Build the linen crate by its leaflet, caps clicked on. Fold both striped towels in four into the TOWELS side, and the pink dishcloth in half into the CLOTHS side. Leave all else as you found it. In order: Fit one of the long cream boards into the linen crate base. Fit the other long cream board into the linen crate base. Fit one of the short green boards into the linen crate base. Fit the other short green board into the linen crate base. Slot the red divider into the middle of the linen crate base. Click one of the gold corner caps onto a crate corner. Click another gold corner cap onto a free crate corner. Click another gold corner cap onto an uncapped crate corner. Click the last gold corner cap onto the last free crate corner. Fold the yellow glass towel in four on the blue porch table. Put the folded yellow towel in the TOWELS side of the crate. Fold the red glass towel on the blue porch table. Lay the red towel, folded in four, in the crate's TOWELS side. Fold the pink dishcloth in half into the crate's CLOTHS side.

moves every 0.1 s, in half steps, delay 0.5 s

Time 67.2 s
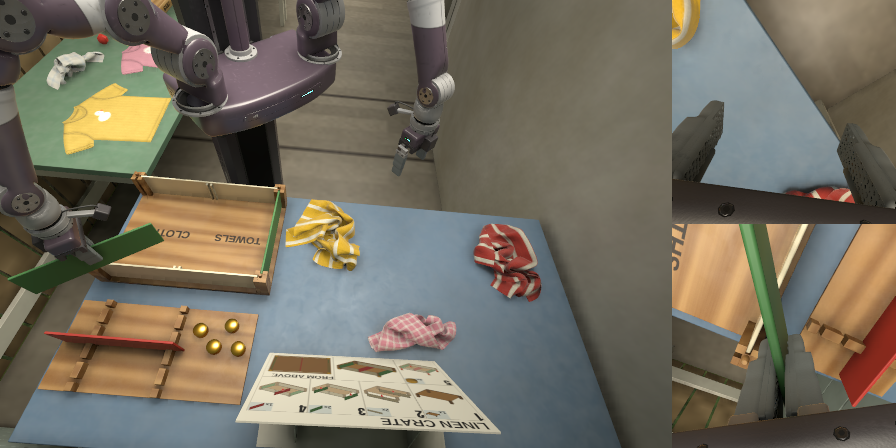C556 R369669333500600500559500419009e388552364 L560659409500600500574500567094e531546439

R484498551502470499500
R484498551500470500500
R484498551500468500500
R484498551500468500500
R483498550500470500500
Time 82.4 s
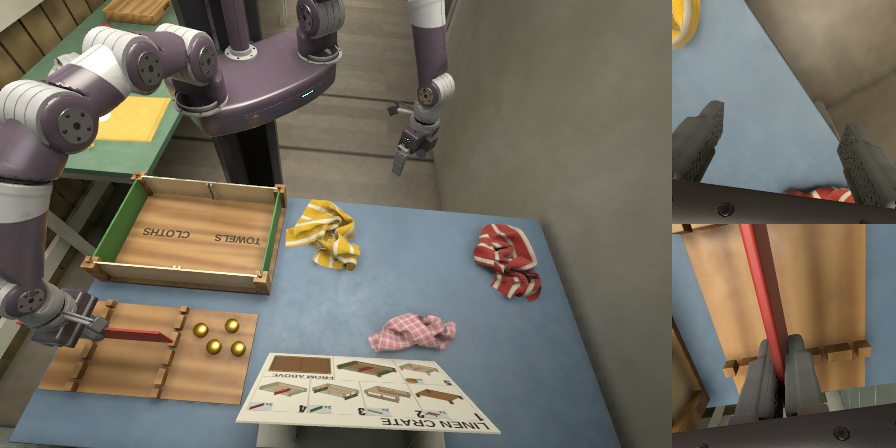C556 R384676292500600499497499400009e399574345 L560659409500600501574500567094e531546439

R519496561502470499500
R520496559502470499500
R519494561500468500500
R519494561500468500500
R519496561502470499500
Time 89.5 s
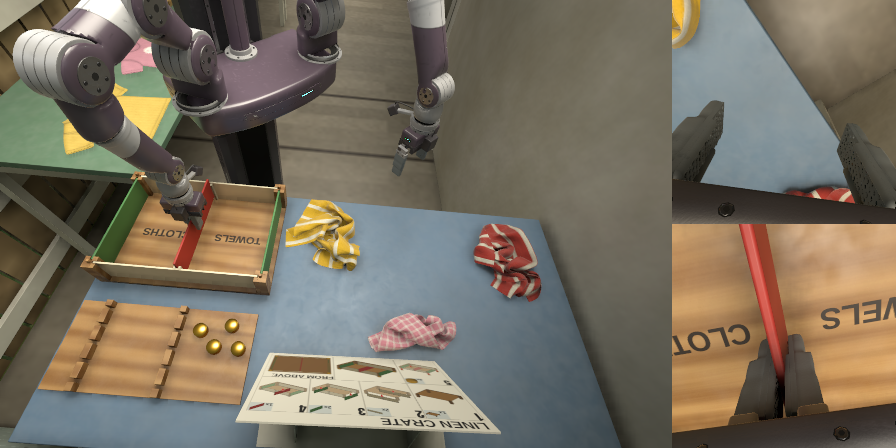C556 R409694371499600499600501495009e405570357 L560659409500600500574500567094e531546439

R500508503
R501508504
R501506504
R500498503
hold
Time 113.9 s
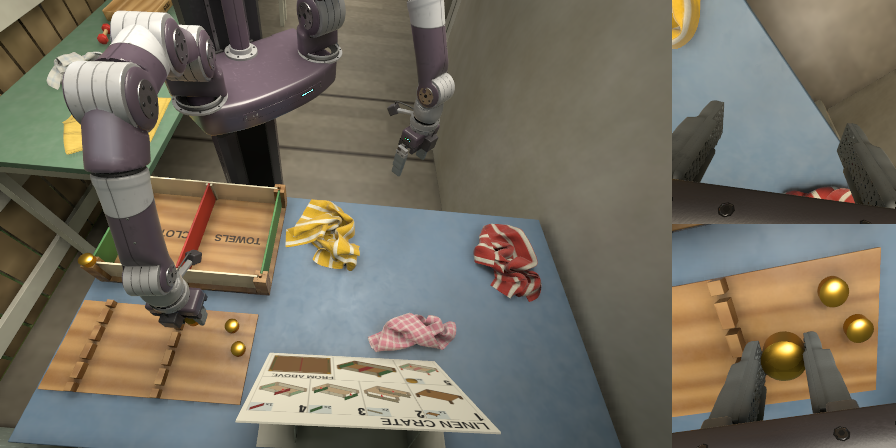C556 R428680305500600499600500496033e424564346 L560659409500600501574500567094e531546439

R443496569
R443496569
R443496569
R442496570e451484519 Le498500501
R442496570
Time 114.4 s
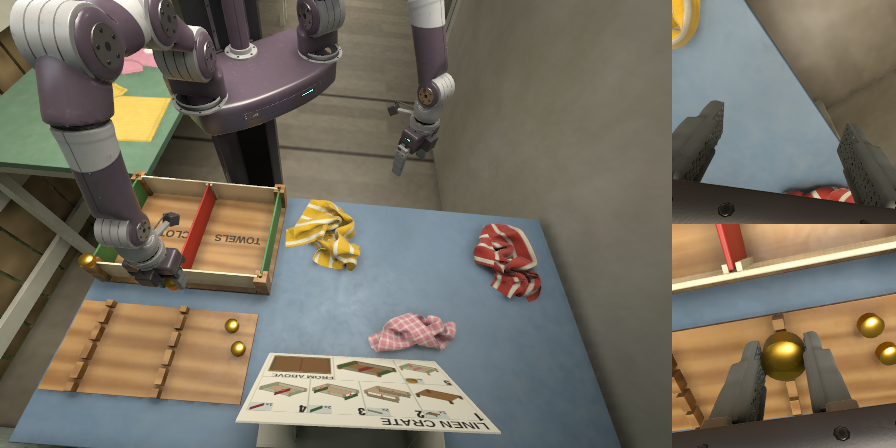C556 R413674323500600499600500496033e414554353 L560659409500600500574500567094e531546439

R443496569
R443496569
R443494569
R443494571502500499500
R446494572
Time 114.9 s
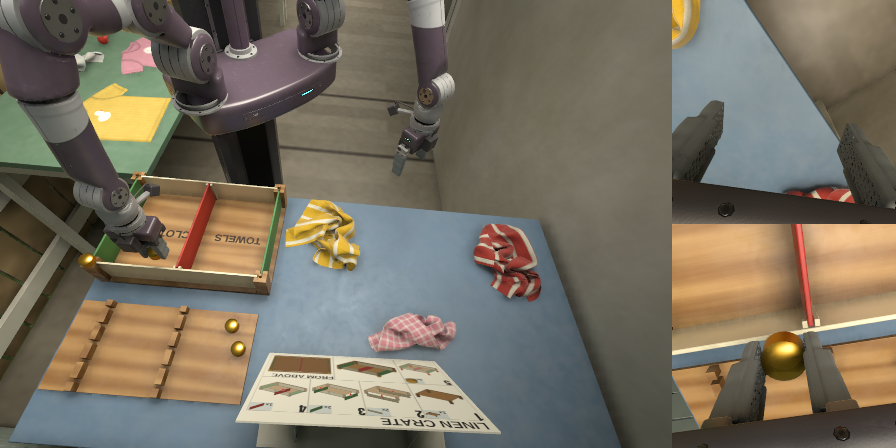C556 R398674341500600499600500496033e401549360 L560659409500600500574500567094e531546439

R449496572
R454496575
R458494579
R458494579
R461494580
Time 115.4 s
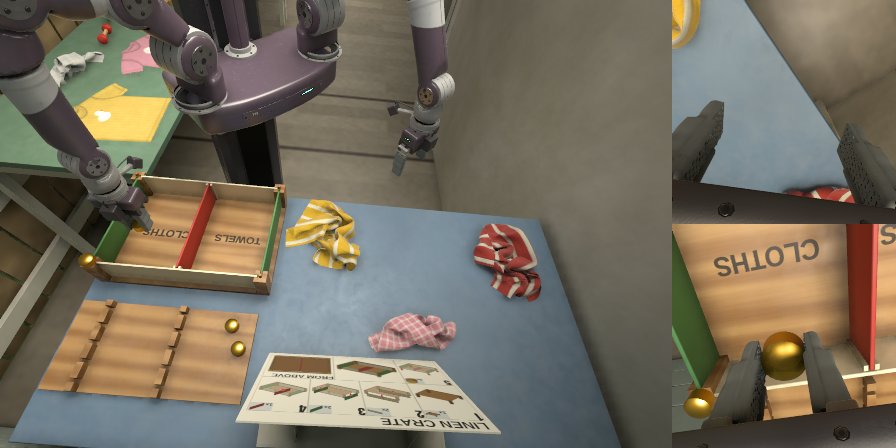C556 R382673360500600500600500496033e386547370 L560659409500600500574500567094e531546439

R462494581
R461496580
R459498581
R461496582
R462496578
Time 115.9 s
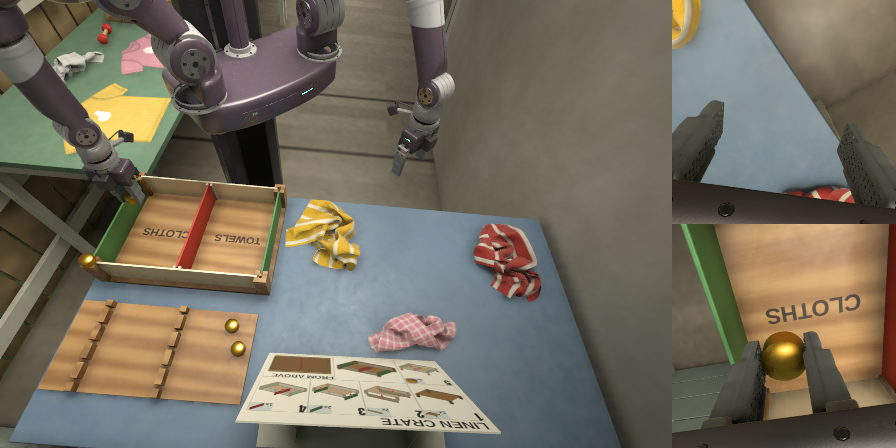C556 R370673381500600499600500496033e375547388 L560659409500600500574500567094e531546439

R470496563
R480496544
R489498523
hold
hold
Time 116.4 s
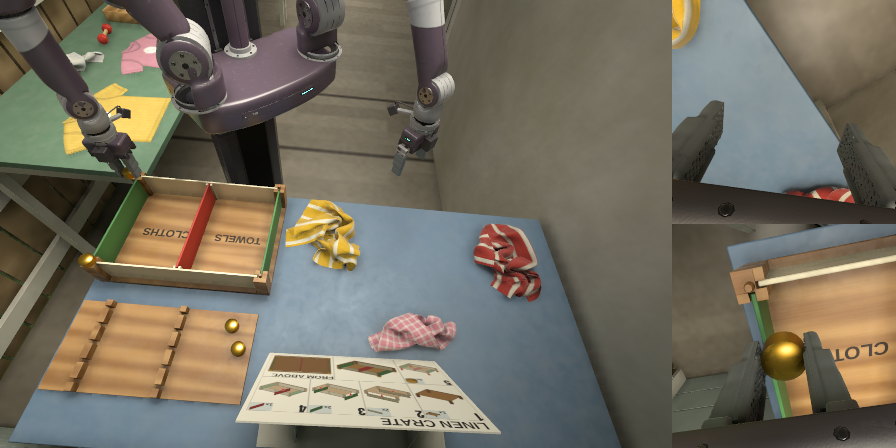C556 R361673403500600499600500495033e367547407 L560659409500600500574500567094e531546439

R500498500
hold
R501500502
R501506502
R500512500
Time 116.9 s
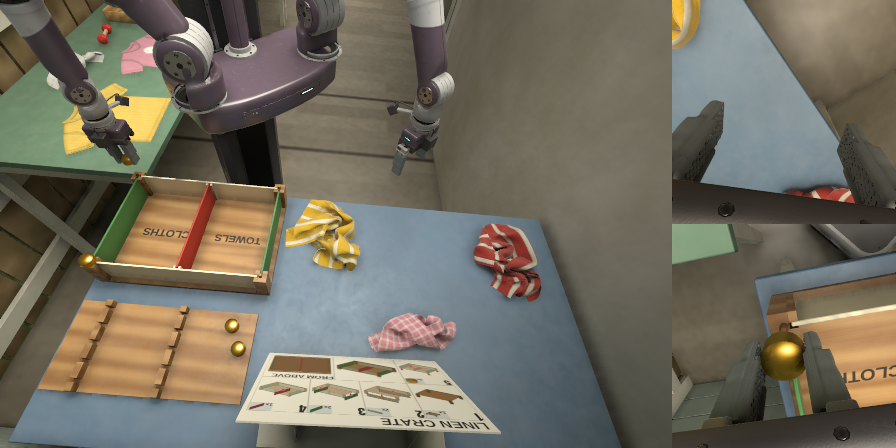C556 R357673411500600500600500496033e366547412 L560659409500600500574500567094e531546439

R500520500
R502526499
R500528500
R500526500
R500520500
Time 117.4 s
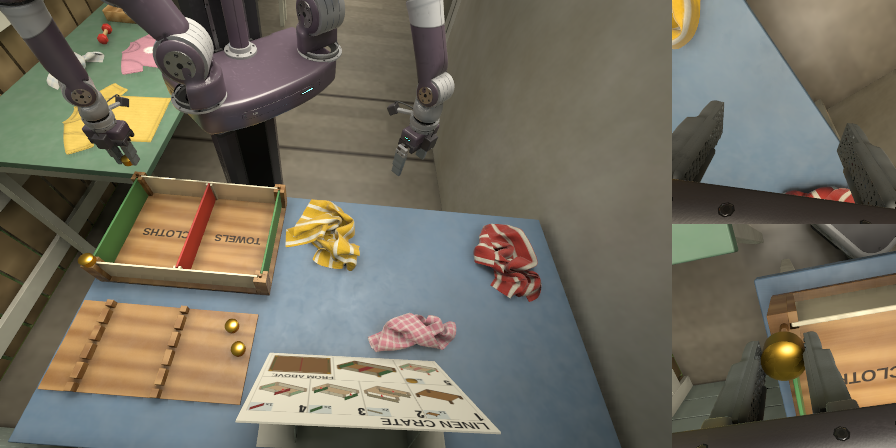C556 R357675411500600500600500495033e365549412 L560659409500600500574500567094e531546439

R500512500
hold
R501500502
hold
hold
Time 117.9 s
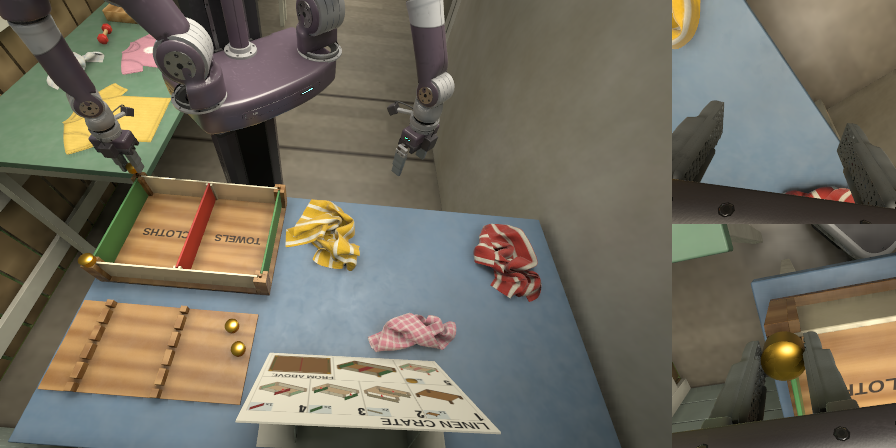C556 R356682410500600500600500496033e365556412 L560659409500600500574500567094e531546439

hold
R500500500
R501504502
R501506502
R501504502
R503504500
R500504500
R500504500
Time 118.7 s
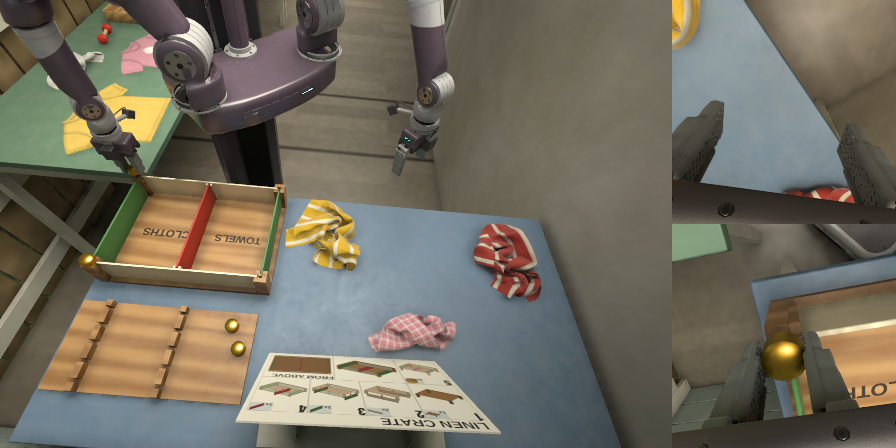C556 R356683410500600500600500496033e365558412 L560659409500600500574500567094e531546439

R501504502
R501504502
R501504502
R501504502
R501504502
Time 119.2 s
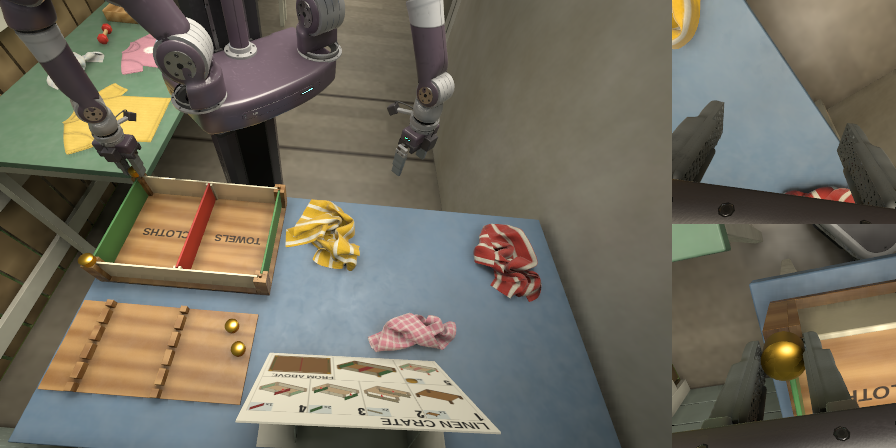C556 R356685410500600500600500496033e365559412 L560659409500600500574500567094e531546439

R501504502
R500504500
R501498502
hold
hold
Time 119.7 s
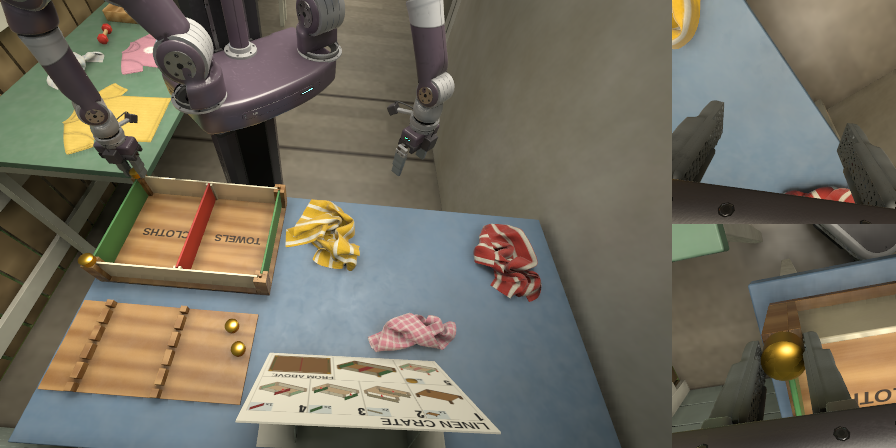C556 R357687410500600500600500496033e365561412 L560659409500600500574500567094e531546439

hold
hold
hold
R500502500
R500508500
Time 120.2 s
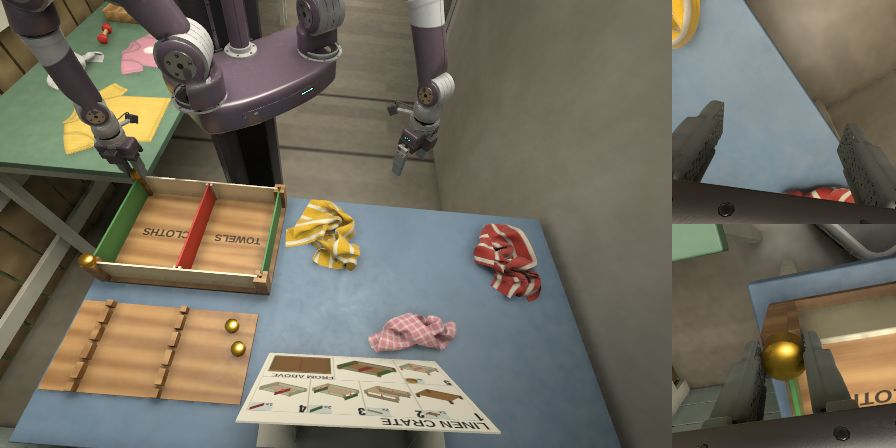C556 R357687410500600500600500496033e366561412 L560659409500600500574500567094e531546439

R500512500
R501514502
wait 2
R500512500
R500514500
hold
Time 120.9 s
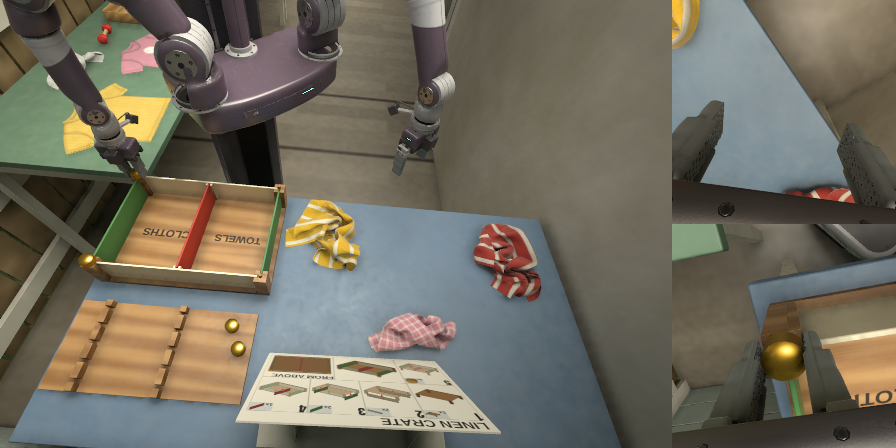C556 R357687410499600500600501496033e366562412 L560659409500600500574500567094e531546439

hold
R500514500
hold
hold
hold
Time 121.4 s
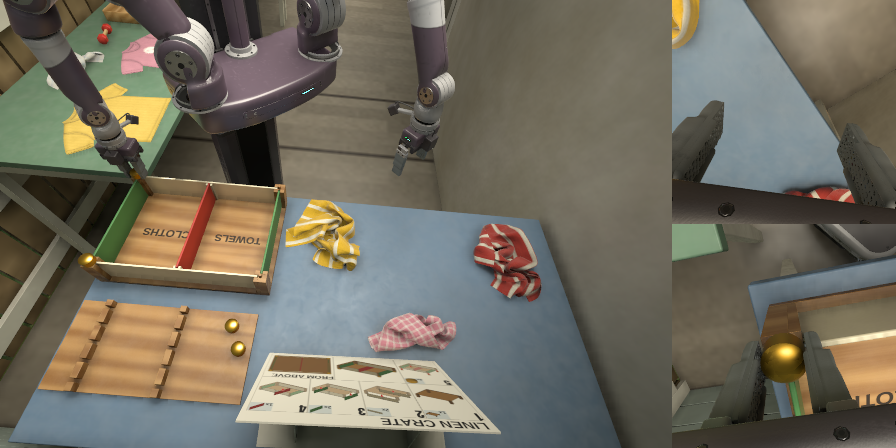C556 R357688410499600500600501496033e366562412 L560659409500600500574500567094e531546439

R501514502
R501516502
R500518500
R500520500
hold
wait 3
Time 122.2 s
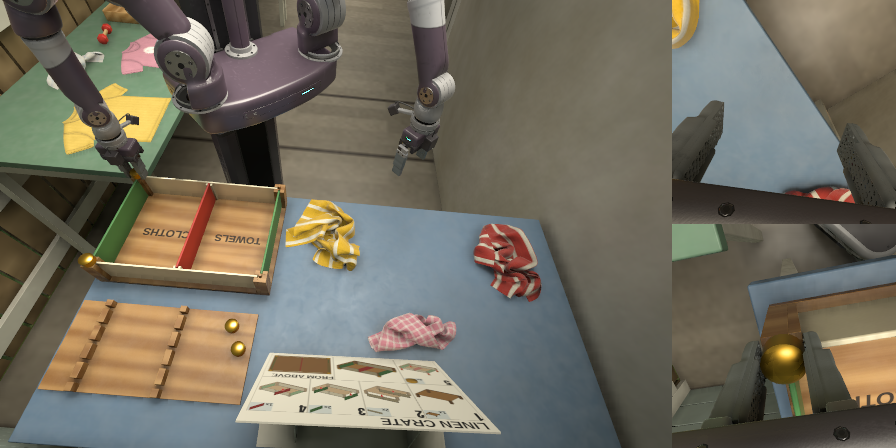C556 R357688410499600500600501495033e365562412 L560659409500600500574500567094e531546439

R500518500
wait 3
R500504500
R500508500
R498506501
R501502502
R501498502
R500494500
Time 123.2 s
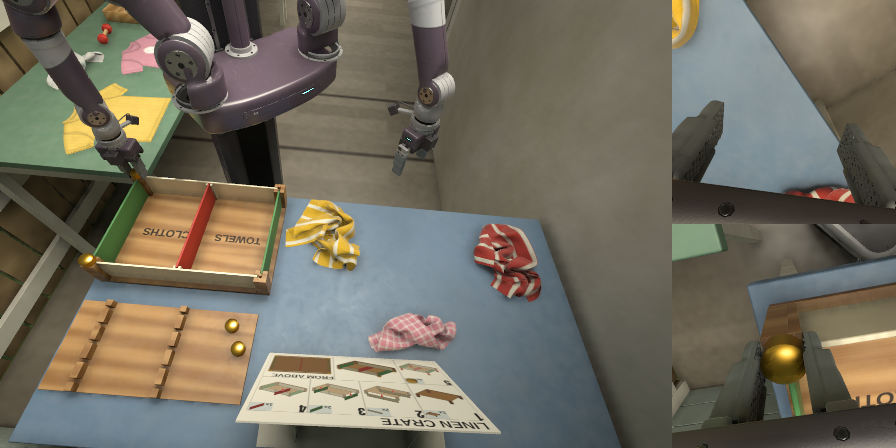C556 R357688410500600500600500495033e365562412 L560659409500600500574500567094e531546439

R498494501
R501496502
hold
hold
hold
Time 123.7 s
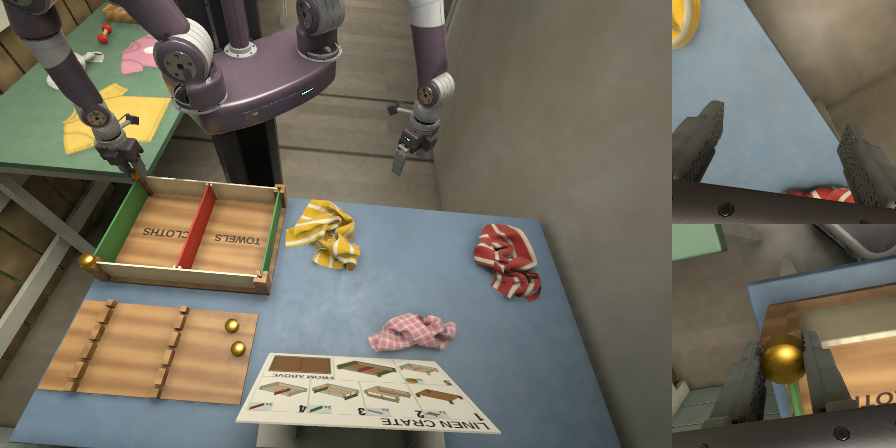C556 R356687410500600500600500496033e366562412 L560658409500600500574500567094e531546439

hold
hold
R500500500
hold
R501500502
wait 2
R501498502
R501496502
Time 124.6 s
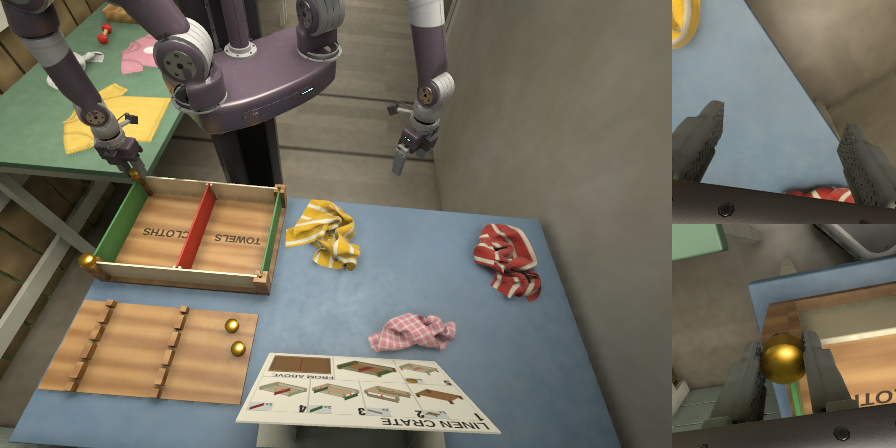C556 R357687410500600500600500496033e365561412 L560658409500600500574500567094e531546439

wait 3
R500500500
R500502500
R501502502
R501502502
hold
hold
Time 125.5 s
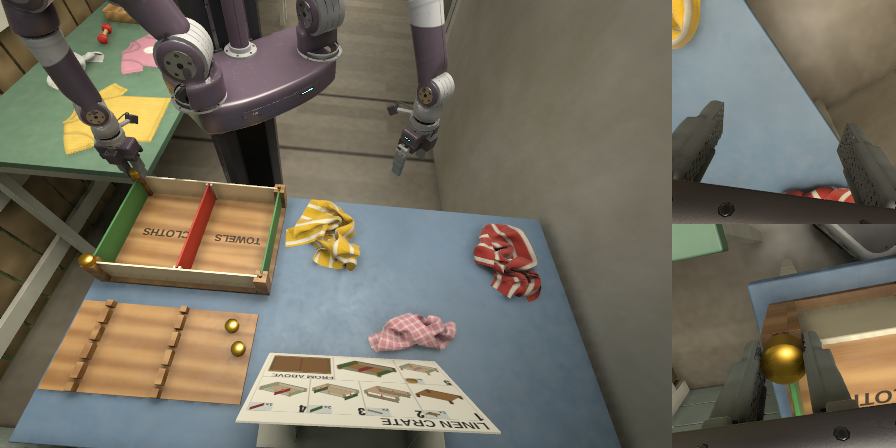C556 R357687410500600500600500496033e366561412 L560659409500600500574500567094e531546439

hold
R501498502500500500511
hold
hold
hold
hold
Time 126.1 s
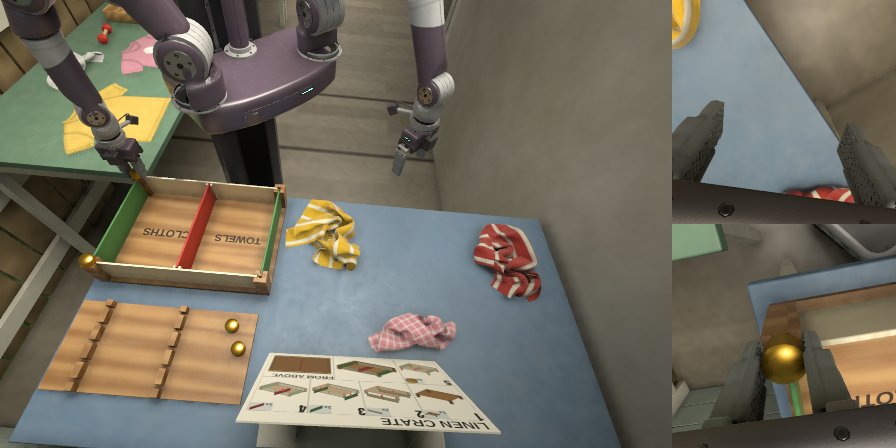C556 R357688410500600500600500496033e366562412 L560659409500600500574500567094e531546439

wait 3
R500494500
R500486500
R501478502
R501474502
R501478502
R500484500
R498492501
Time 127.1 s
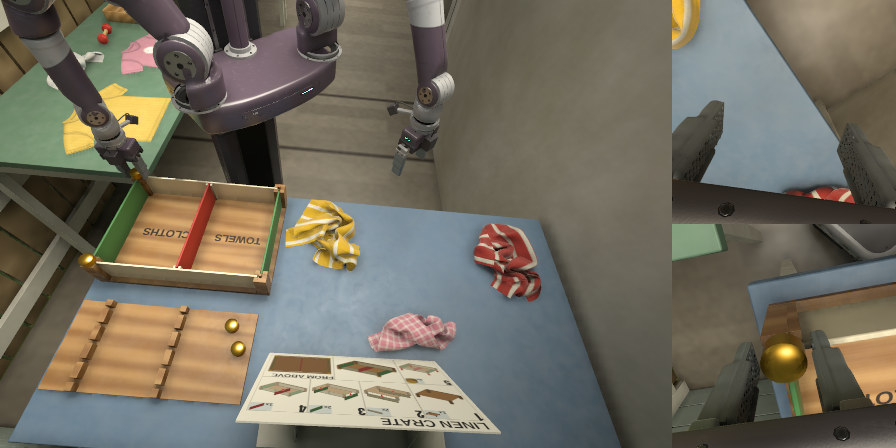C556 R357687410500600500600500496044e366561412 L560659409500600500574500567094e531546439

R501498502
hold
hold
R501500502498500501468
hold
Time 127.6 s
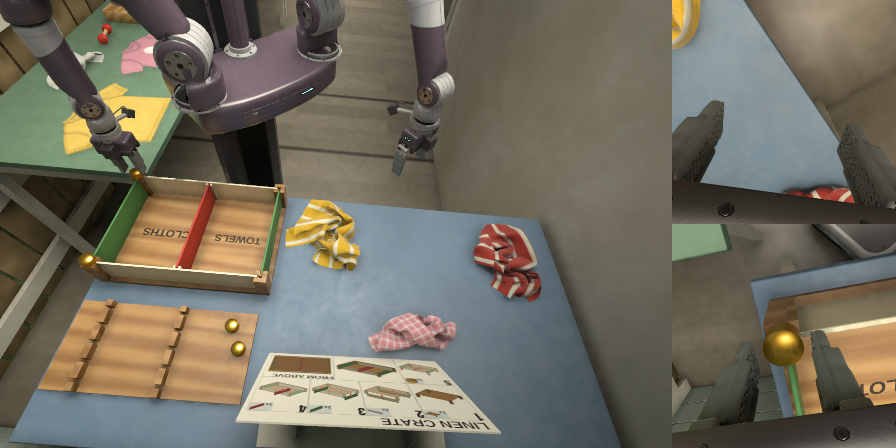C556 R357682410500600500600500496044e366556412 L560659409500600500574500567094e531546439

hold
hold
hold
hold
hold
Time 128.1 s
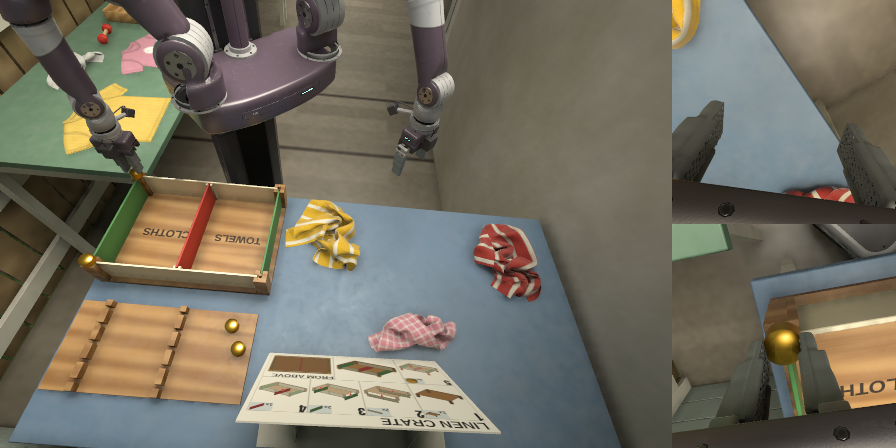C556 R357682410499600500600501496012e366556412 L560659409500600500574500567094e531546439

hold
hold
R500502500
R500504500
R501504502
R501498502
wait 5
R501500502
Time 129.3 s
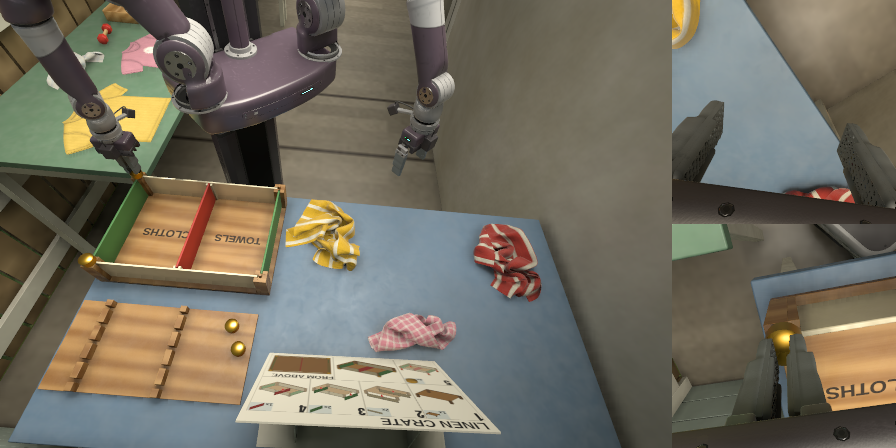C556 R357682410499600500600501496012e366556412 L560659409500600500574500567094e531546439

R501506502
R501512502
R501516502
R501518502
R500518500
R500520500
hold
R500522500
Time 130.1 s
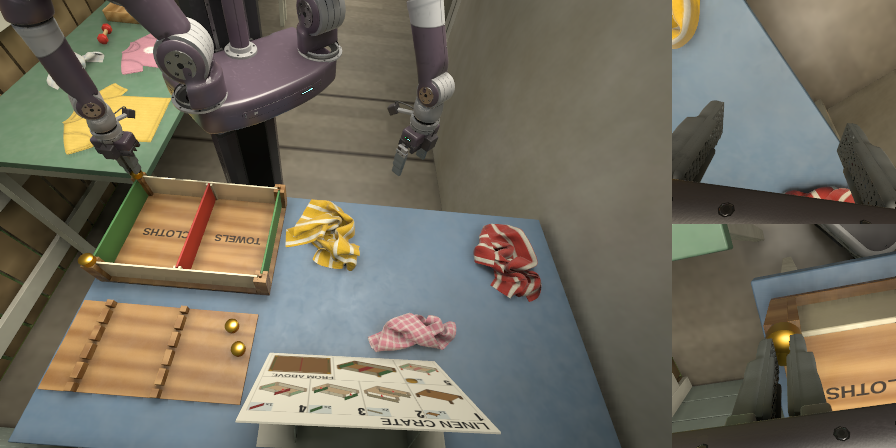C556 R357682410499600499600501496012e366557412 L560659409500600500574500567094e531546439

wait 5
R498502501
hold
R498496501
R501488502500500500500
R501488502
hold
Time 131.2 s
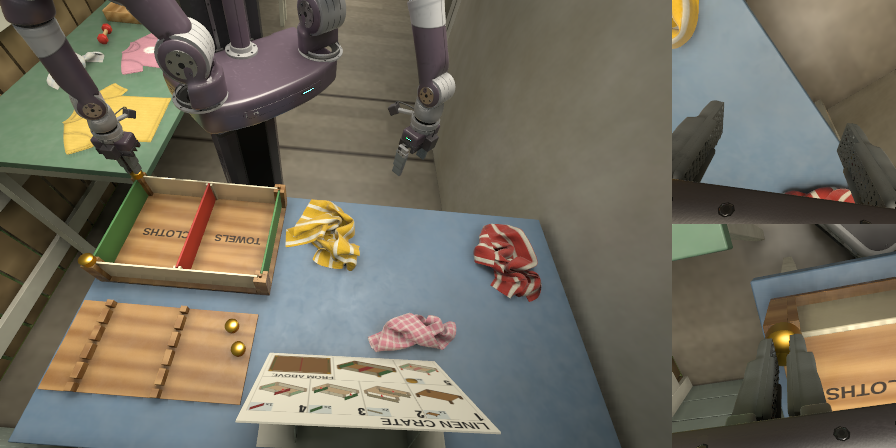C556 R357682410499600499600501496012e365557412 L560659409500600500574500567094e531546439

hold
R500498500500500500532
R500498500502500499500
hold
hold
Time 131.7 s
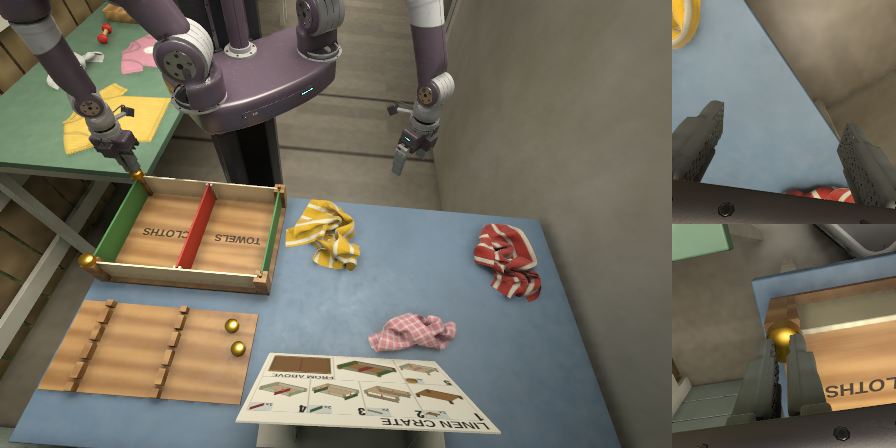C556 R357681410500600500600500495012e365555412 L560658409500600500574500567094e531546439

hold
R501506502
R501514502
R498520501
R498522501
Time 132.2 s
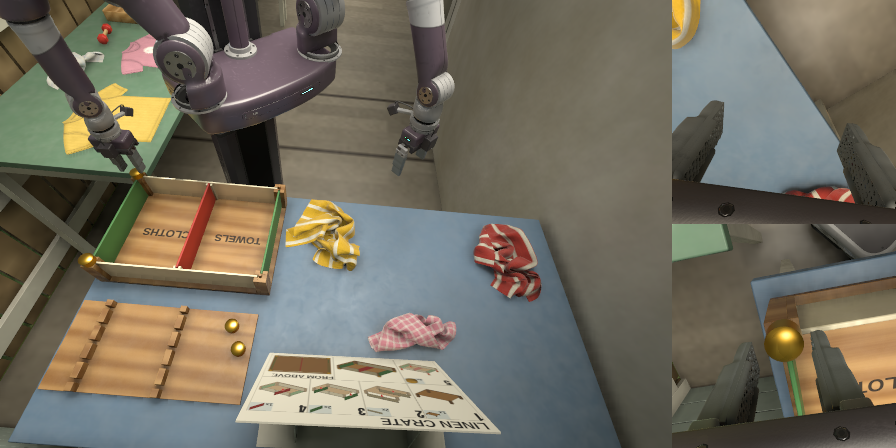C556 R357681410500600500600500495044e365555411 L560658409500600500574500567094e531546439

R501520502
R501514502
hold
hold
hold
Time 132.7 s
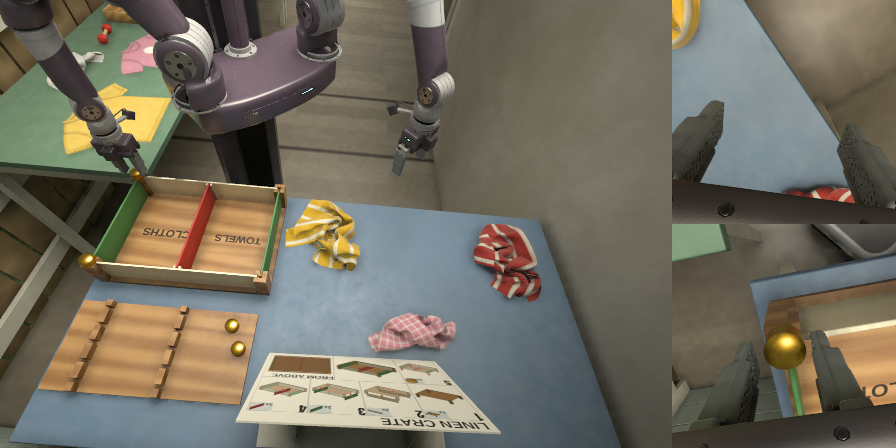C556 R356685410500600500600500495044e365559412 L560659409500600500574500567094e531546439

hold
R500500500500500500460
R500500500500500500460
R500498500498500501467
hold
hold
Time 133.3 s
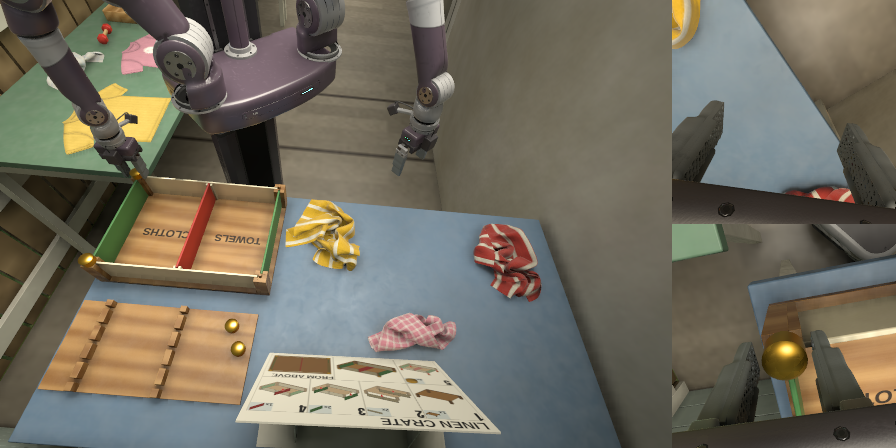C556 R356687410500600500600500495044e365561412 L560659409500600500574500567094e531546439

hold
hold
hold
hold
hold
R498496501
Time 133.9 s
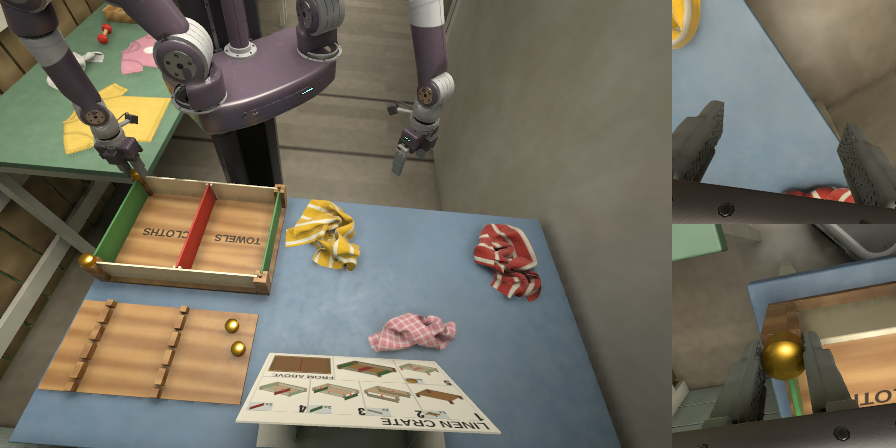C556 R357687410500600500600500495033e365561412 L560659409500600500574500567094e531546439

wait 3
R500496500500500500521
hold
hold
R501498502
hold
hold
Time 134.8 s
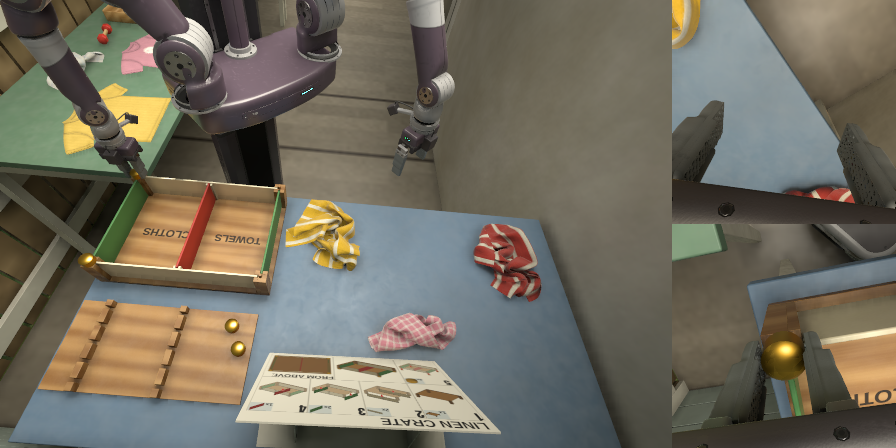C556 R357687410501600500600499495034e365561412 L560659409500600500574500567094e531546439

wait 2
R501478502
R503456497
R514444485
R526442469
R539460450500500500500
R550486435
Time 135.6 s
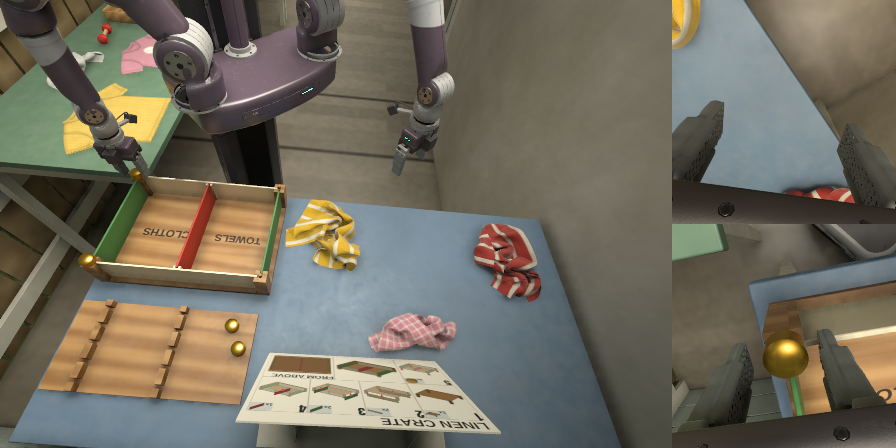C556 R356685410500600500600500495054e365559412 L560659409500600500574500567094e531546439

R554498428
R557498429
R556498430
R556500430
R557502431
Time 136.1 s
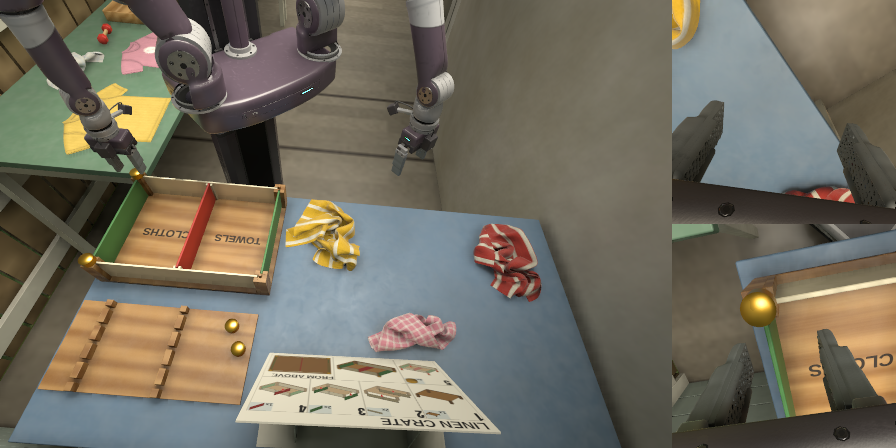C556 R364674399500600501600500495054e373548402 L560659409500600500574500567094e531546439

R557500431
R557500431
R557502431e545504442 Le502500499
R555502433e546506443
R557502434e537502433 Le502498499
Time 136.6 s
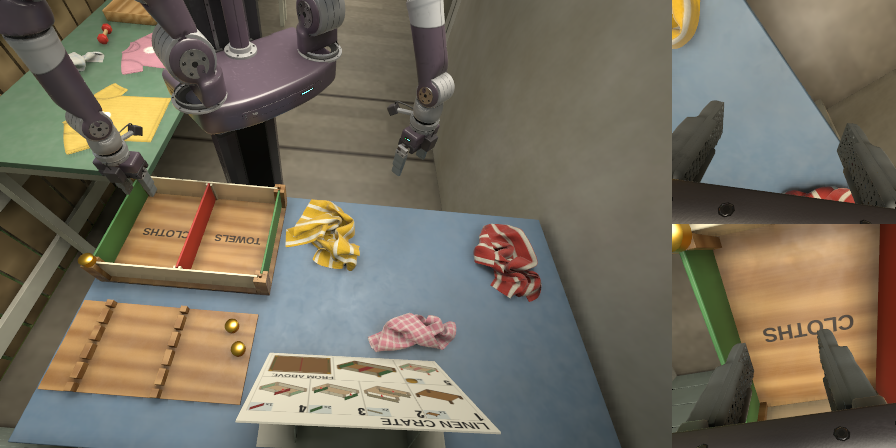C556 R379673379500600501600500495054e386547386 L560659409500600500574500567094e531546439

R558504433500500500500e546506443
R555506433e553512464
R555504433e552512468
R560506434e551516464
R560508434
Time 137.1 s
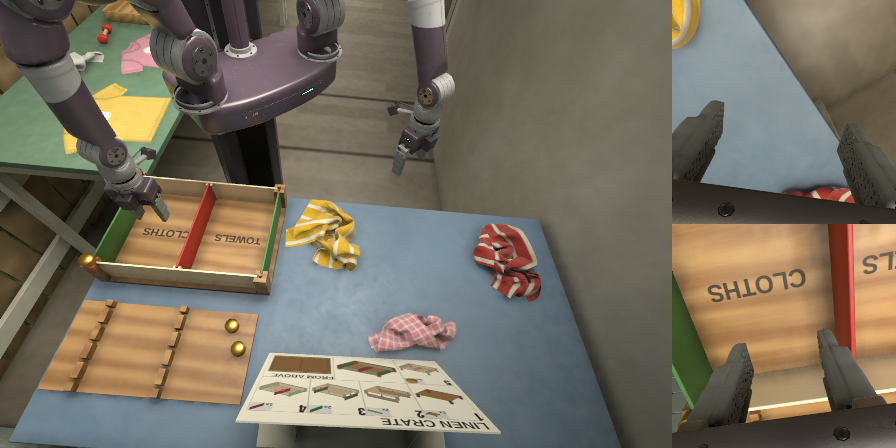C556 R394673360500600500600500496054e398547369 L560659409500600500574500567094e531546439

R560508434
R558508433497500500500
R558508433
R560506434
R558506436
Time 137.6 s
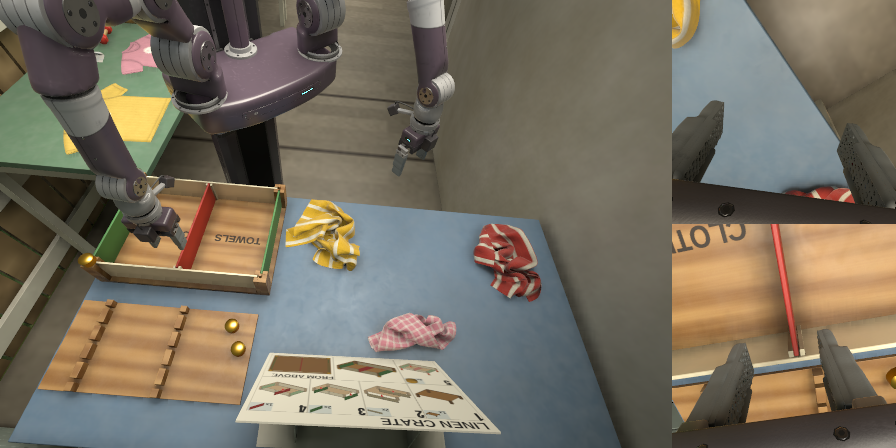C556 R410675341499600501600501496054e412552360 L560659409500600500574500567094e531546439

R557508434
R557508434
R560508434
R558506436
R558506433
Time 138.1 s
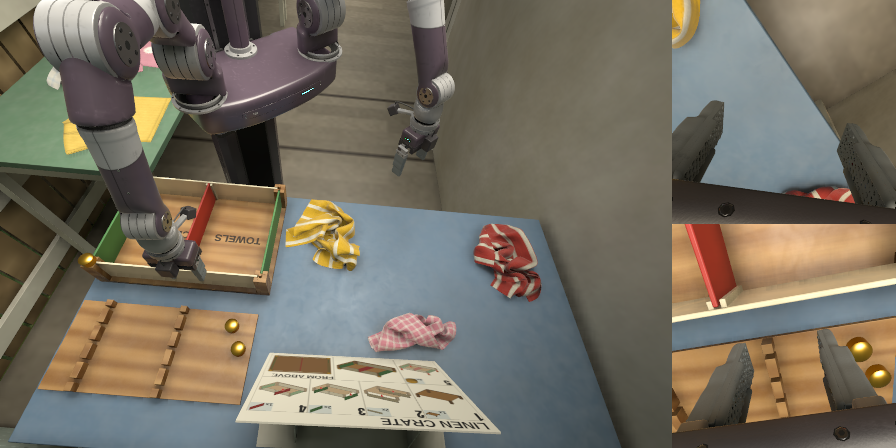C556 R426678322499600501600501496054e424558352 L560659409500600500574500567094e531546439

R558508433
R555516438
R549528444
R535554461
R517572483
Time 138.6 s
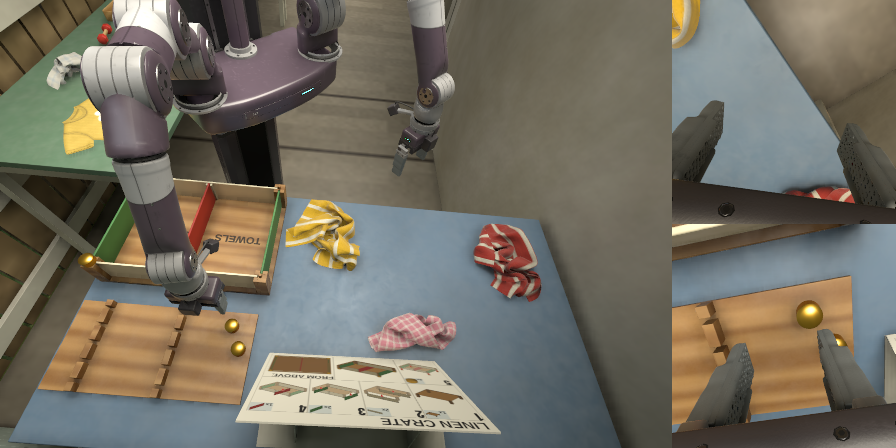C556 R442680303499600501600501496054e434569346 L560659409500600500574500567094e531546439

R506564495
R501544502
R500522503
hold
hold
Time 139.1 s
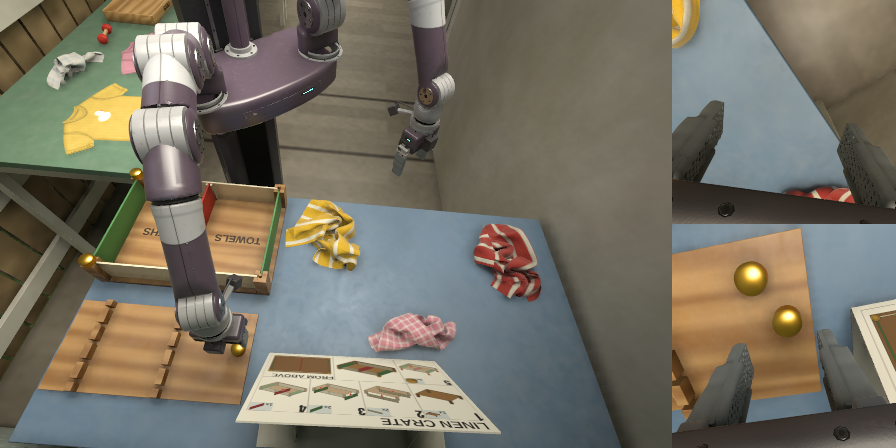C556 R453692291500600501600501496054e440590342 L560659409500600500574500567094e531546439

hold
hold
hold
R501496504
hold
hold
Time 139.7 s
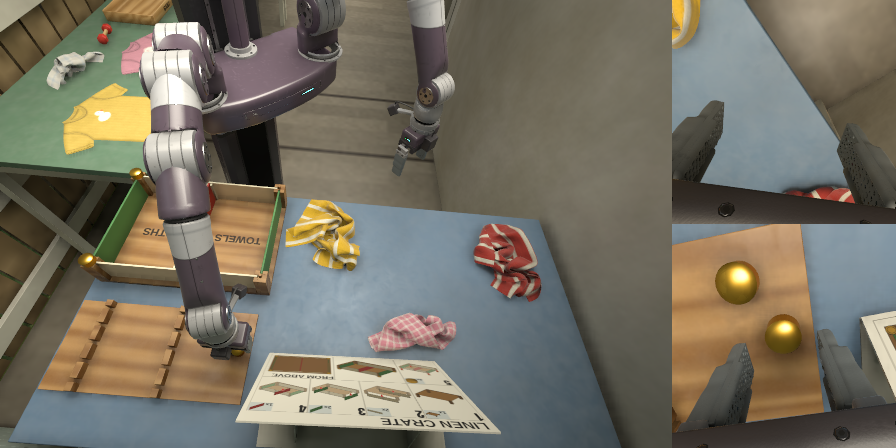C556 R453698290500600500600500496054e440596341 L560659409500600500574500567094e531546439

hold
R497504503
R497512503
R498520501
R498526501
R498528504
R500526503
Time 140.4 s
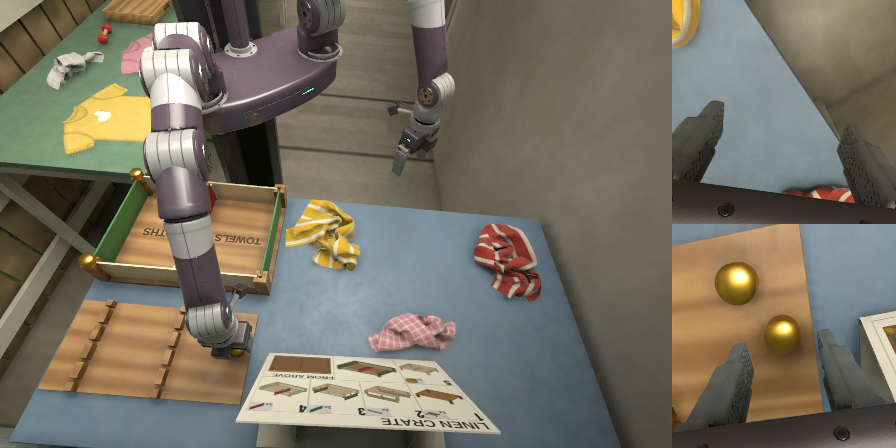C556 R453699291500600500600500496054e440596341 L560659409500600500574500567094e531546439

R500520503
R500512503
R498504501
hold
hold
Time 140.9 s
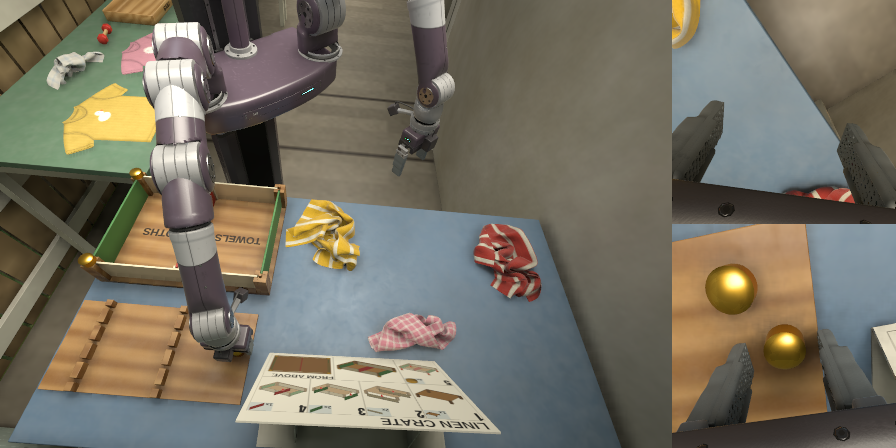C556 R452706291500600500600500496054e440604342 L560659409500600500574500567094e531546439

hold
R500498503498500501460
R500498503498500501460
R500496503500500500463
hold
hold
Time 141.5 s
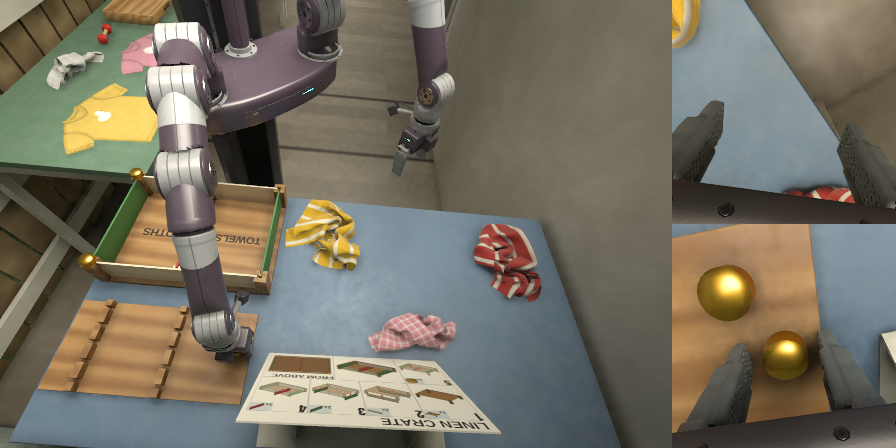C556 R452708290500600500600500496054e439606342 L560659409500600500574500567094e531546439

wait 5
R500478503
R501454504
R501432504
R501418510
R502412517
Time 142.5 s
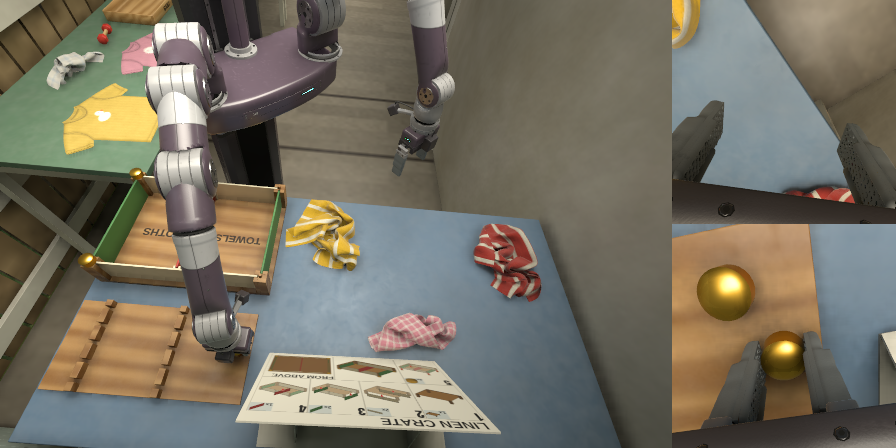C556 R452708290500600500600500496033e439606342 L560659409500600500574500567094e531546439

R504414526
R507422539
R511432552
R514448565
R519466576
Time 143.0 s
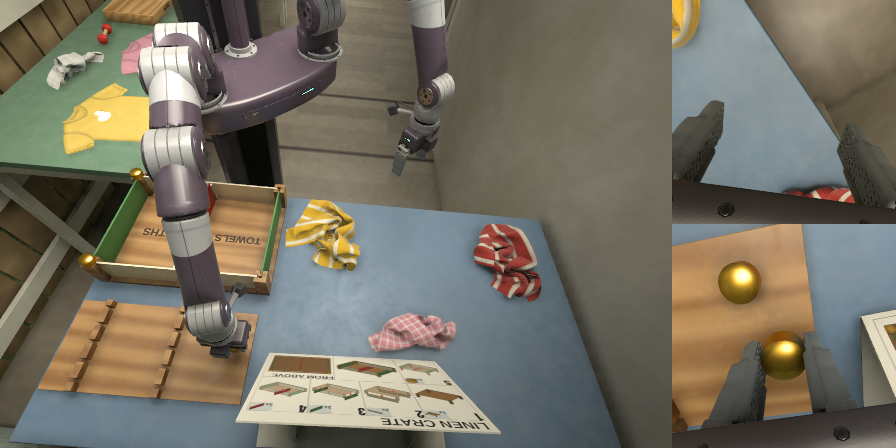C556 R452693292500600499600500496033e440586342 L560659409500600501574500567094e531546439

R522482582
R523490587
R521492585
R522492582
R517494568
